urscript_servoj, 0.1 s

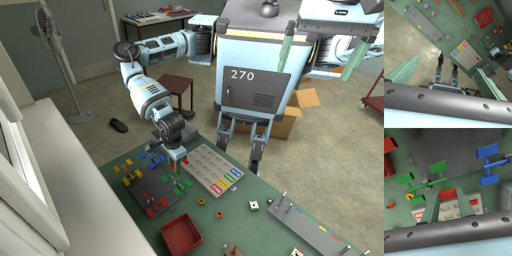R joints 104 45 -117 105 83 -64 97, 438 -239 879, 0 0 -100, -58 -81 0, 33. L joints 134 16 -82 66 -67 116 -122, 474 98 1339, -1 0 -100, 0 -100 0, 110. Torso joints 493. Base. Camera 921 -23 1509, -74 -22 -64, -29 96 1
servoj([1.8089, 0.7808, -2.0354, 1.8266, 1.4502, -1.1253, 1.6924]) # right
rq_move(178) # right
servoj([2.3321, 0.2761, -1.4292, 1.1600, -1.1764, 2.0162, -2.1288]) # left
rq_move(0) # left
set_torso([0.493])
set_base([0.000, 0.000, 0.0000])

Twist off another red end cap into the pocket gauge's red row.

servoj([1.7721, 0.7753, -2.0524, 1.9632, 1.3455, -1.1211, 1.8152]) # right
rq_move(255) # right
servoj([2.3296, 0.2750, -1.4307, 1.1583, -1.1778, 2.0149, -2.1307]) # left
